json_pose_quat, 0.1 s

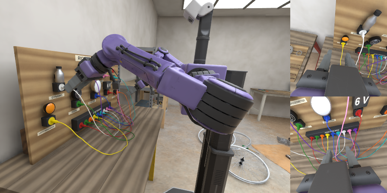R 454 -62 245, 77 -1 -64, -2 -100 0, 45. L 533 382 341, 77 -1 -64, -2 -100 0, 45. Base. Camera 192 827 435, 17 -96 -22, -98 -19 6
{"right": {"position": [0.454, -0.062, 0.245], "rotation": [0.003, 0.906, -0.008, 0.424], "gripper": 0.045}, "left": {"position": [0.533, 0.382, 0.341], "rotation": [0.004, 0.907, -0.009, 0.422], "gripper": 0.045}, "base": [0.000, 0.000, 0.000]}

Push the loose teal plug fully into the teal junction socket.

{"done": true}
